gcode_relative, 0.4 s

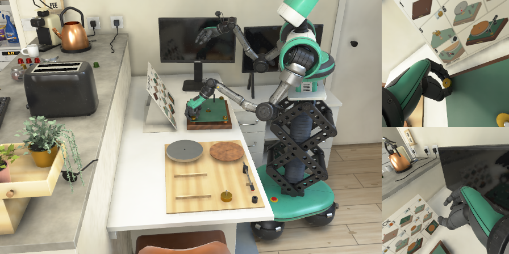R 605 -199 382, 59 50 -64, 65 -76 1, 20, tips 14 23 124, 15 71 126, 7 44 74, -10 40 66, -22 39 59. L 566 178 70, 1 0 -100, -90 -44 -1, 20, tips 16 -29 124, 24 -64 125, 6 -64 126, -10 -40 61, -21 -39 55. Base. Camera 184 1952 1034, 19 -85 -49, -98 -21 -2

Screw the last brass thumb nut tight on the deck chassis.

T1 G91 G1 X0.0 Y0.0 Z0.0 A0.0 B0.0 C0.0 S19.8
T2 G91 G1 X0.4 Y0.5 Z-0.7 A0.0 B0.0 C-14.6 S4.9
T2 M100 (ring) 0.1 -0.8 -3.1
T2 M100 (little) -0.3 -1.1 -1.4
